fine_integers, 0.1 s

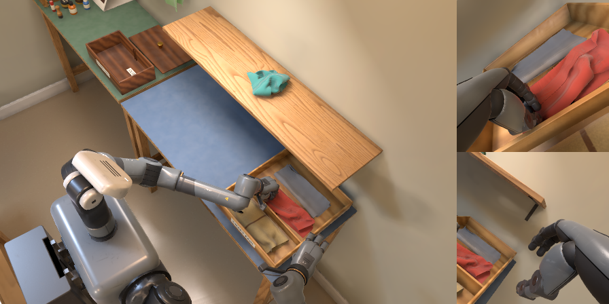R 548 -256 1085, 47 21 -86, 83 23 51, 56, tips 17 10 124, 27 83 125, 6 83 124, -16 83 121. L 653 27 869, 6 -5 -100, -99 -9 -6, 3, tips 16 -37 123, 24 -57 125, 6 -57 125, -14 -58 121. Base. Camera 42 -456 2259, 36 44 -82, 82 -57 5
54842,-25599,108526,16739,22470,6677,5609,1683,1030,12370,2684,8290,12453,560,8288,12431,-1582,8309,12120,65291,2710,86928,-23072,21194,-1222,332,1637,-3703,12348,2436,-5674,12493,560,-5695,12487,-1355,-5780,12059,0,0,0

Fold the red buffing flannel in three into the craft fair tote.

54824,-25596,108544,16737,22469,6679,5606,1696,1039,12372,2663,8312,12454,560,8297,12428,-1570,8275,12122,65452,2749,86763,-23052,21167,-1245,1218,1640,-2857,12395,2486,-6174,12493,560,-6195,12488,-1405,-6180,12059,-1,0,2
